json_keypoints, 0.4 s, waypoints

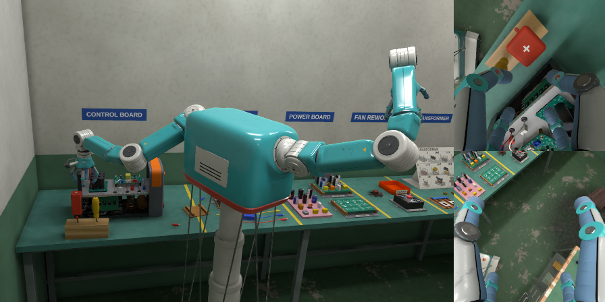R 329 -453 792, 67 9 -74, -31 -87 -38, 126, tips 0 -73 123, 72 0 123, 0 72 123, -72 0 123. L -364 622 267, 0 6 -100, -87 48 3, 58, tips 0 36 123, 35 0 123, 0 -36 123, -36 0 123. Base. Camera -954 -1001 1011, 63 70 -32, 76 -65 8
{"right": {"points": [249.1, -463.6, 880.7, 351.9, -389.4, 820.3, 307.0, -516.7, 764.2], "thumb": [0.0, -72.6, 123.2], "index": [72.4, 0.0, 123.3], "middle": [0.0, 72.4, 123.3], "ring": [-72.4, 0.0, 123.3]}, "left": {"points": [-364.4, 614.6, 387.0, -398.2, 640.6, 268.2, -329.8, 602.8, 266.2], "thumb": [0.0, 35.9, 122.9], "index": [35.4, 0.0, 123.1], "middle": [0.0, -35.7, 122.8], "ring": [-35.8, 0.0, 123.1]}, "base": [0.0, 0.0, 0.000]}

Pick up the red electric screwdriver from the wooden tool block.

{"right": {"points": [249.1, -463.6, 880.8, 351.9, -389.4, 820.3, 306.9, -516.6, 764.3], "middle": [0.0, 72.3, 123.3], "ring": [-72.3, 0.0, 123.3]}, "left": {"points": [-401.7, 609.2, 381.6, -436.6, 626.2, 261.5, -367.0, 590.9, 261.6], "thumb": [0.0, 36.0, 122.9], "index": [36.0, 0.0, 122.8], "middle": [0.0, -35.1, 122.7], "ring": [-35.3, 0.0, 123.1]}, "base": [0.1, 0.0, 0.000]}
